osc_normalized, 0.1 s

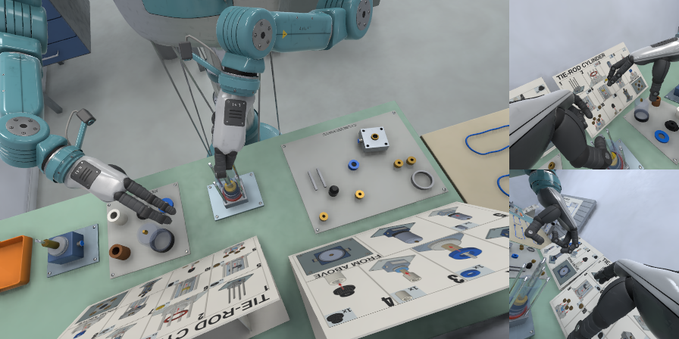R 524 -1 203, 4 47 -88, 44 78 44, 96, tips 15 -12 123, 21 106 124, 4 106 125. L 430 104 216, 10 -38 -92, -97 -25 0, 25, tips 17 -19 106, 17 -74 107, 7 -43 74. Base. Camera 658 256 669, -42 -15 -90, -14 99 -10

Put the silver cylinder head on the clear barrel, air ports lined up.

[0.000, 0.000, 0.000, 0.000, 0.000, 0.000, -1.00, 0.000, 0.000, 0.000, 0.000, 0.000, 0.000, 0.000, 0.000, 0.000, 0.000, 0.000, 0.000, 0.000, 0.000, 0.000, 0.45, 0.006, 0.013, 0.028, 0.000, -0.022, 0.031, -0.003, -0.003, 0.040, 0.000, 0.000, 0.000]
